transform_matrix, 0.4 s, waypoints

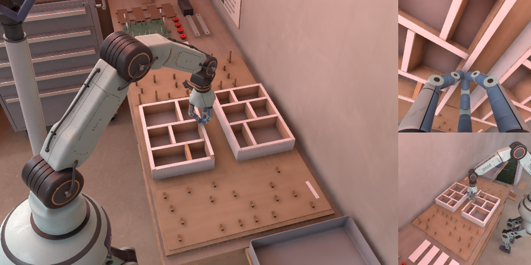R 462 301 98, 0 0 -100, 100 -2 0, 1, tips 0 -10 147, 5 5 146, -6 5 146. Base. Camera 197 -683 1079, 17 67 -72, 97 -25 0
matrix: 0.016 1.000 -0.002 0.462 1.000 -0.016 0.002 0.301 0.002 -0.002 -1.000 0.098; gripper: 0.001; thumb: 0.000 -0.010 0.147; index: 0.005 0.005 0.146; middle: -0.006 0.005 0.146
base: 0.000 0.000 0.000

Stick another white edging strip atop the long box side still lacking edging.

matrix: 0.009 0.999 -0.044 0.464 1.000 -0.008 0.014 0.299 0.014 -0.044 -0.999 0.089; gripper: 0.000; thumb: 0.000 -0.002 0.143; index: -0.001 -0.001 0.142; middle: 0.000 0.000 0.142
